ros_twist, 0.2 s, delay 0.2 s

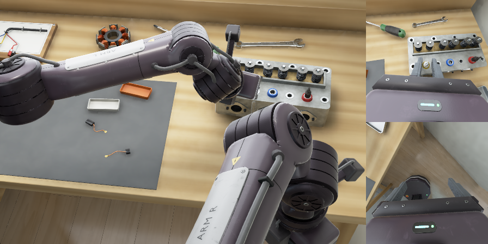R 565 -243 165, 0 0 -100, 0 -100 0, 110. L 781 101 86, 59 33 -74, 51 -86 2, 24. Camera 286 -410 875, 34 51 -79, 80 -60 -4

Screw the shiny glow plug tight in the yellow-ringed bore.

right_twist: {linear: {x: -0.002, y: 0.001, z: 0.001}, angular: {x: 0.00, y: 0.00, z: 0.00}}
right_gripper: {position: 0.110}
left_twist: {linear: {x: -0.005, y: 0.001, z: -0.003}, angular: {x: 0.01, y: 0.01, z: 0.07}}
left_gripper: {position: 0.000}
